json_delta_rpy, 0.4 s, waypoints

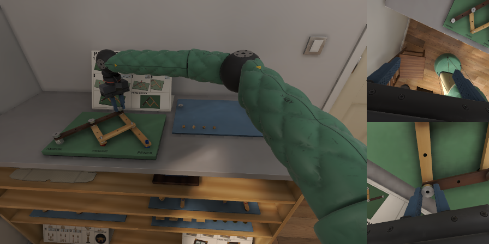R 866 210 71, 0 0 -100, -64 77 0, 25. L 548 543 485, 0 0 -100, 0 -100 0, 110. Base. Head -6 34. Camera 150 -3 465, 82 -10 -57, -11 -99 1

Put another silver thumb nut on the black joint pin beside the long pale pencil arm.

{"right": {"position": {"x": 0.3, "y": 0.5, "z": -2.5}, "grip": 0.00}, "left": {"position": {"x": 0.1, "y": -0.2, "z": 0.0}}}
